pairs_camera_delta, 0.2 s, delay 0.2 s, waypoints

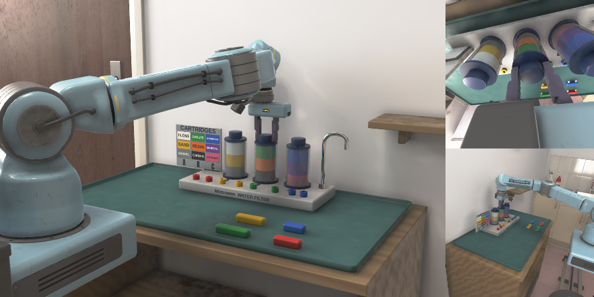R 97 -34 1488, 1 97 22, 88 10 -47, 34. Base. Camera 445, 0 -98 -22

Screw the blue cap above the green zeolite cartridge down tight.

position x=+5 y=-1 z=+5 rotation rx=+0.6 ry=+28.2 rz=+6.8 grip=-8 | base forward=+0 left=+0 turn_left=+0.0
